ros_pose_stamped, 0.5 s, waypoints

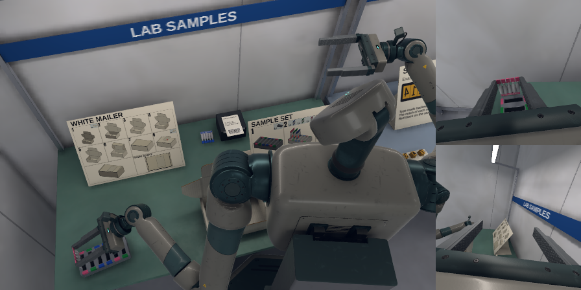R 526 -41 562, -7 100 -7, 100 7 4, 128. L -7 756 125, -42 80 -42, 89 46 0, 56. Base. Camera -359 239 1292, 58 5 -81, 6 -100 -2
right_pose: {position: {x: 0.5265, y: -0.0415, z: 0.5622}, orientation: {x: -0.487, y: -0.546, z: -0.476, w: 0.488}}
right_gripper: {position: 0.1280}
left_pose: {position: {x: -0.0069, y: 0.7562, z: 0.1250}, orientation: {x: -0.435, y: -0.721, z: -0.280, w: 0.461}}
left_gripper: {position: 0.0557}
base: {forward: 0.0000, left: 0.0000, turn_left: 0.000}

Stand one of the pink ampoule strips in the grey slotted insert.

right_pose: {position: {x: 0.5264, y: -0.0413, z: 0.5623}, orientation: {x: -0.487, y: -0.547, z: -0.476, w: 0.487}}
left_pose: {position: {x: -0.0020, y: 0.7580, z: 0.1026}, orientation: {x: -0.436, y: -0.710, z: -0.287, w: 0.473}}
left_gripper: {position: 0.0499}
base: {forward: 0.0001, left: 0.0000, turn_left: 0.000}
